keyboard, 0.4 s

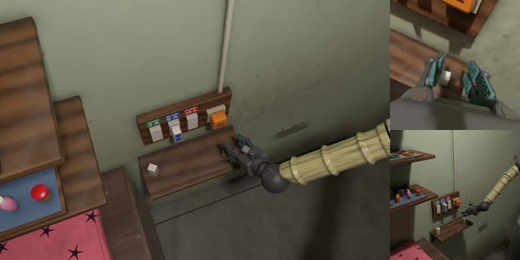R 138 1058 458, -43 56 71, 85 0 52, 50. Base. Camera 1177, 0 90 44, 100 0 0

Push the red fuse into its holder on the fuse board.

> d11 w3 q17
